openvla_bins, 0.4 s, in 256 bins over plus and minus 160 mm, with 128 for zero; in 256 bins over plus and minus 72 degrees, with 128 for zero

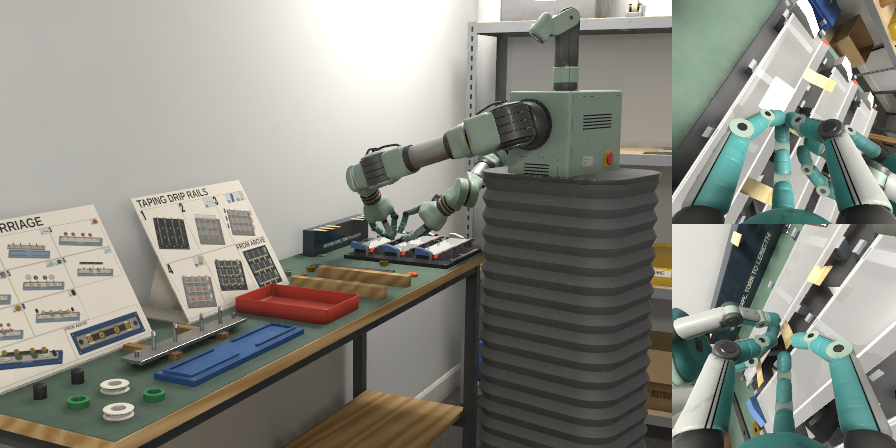R 210 31 2691, -70 52 50, 52 84 -15, 18, tips 0 -17 147, 15 9 146, -14 8 146. L 169 33 2716, 40 72 57, 63 -67 40, 0, tips 0 9 147, 9 -1 147, -4 -5 146. Base. Camera 505, 0 -99 -16

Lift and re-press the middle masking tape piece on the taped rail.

139 117 121 128 128 128 42 128 128 128 129 128 129 127 129 128 128 128 128 128 128 128 0 128 128 128 128 128 128 128 128 128 128 128 128
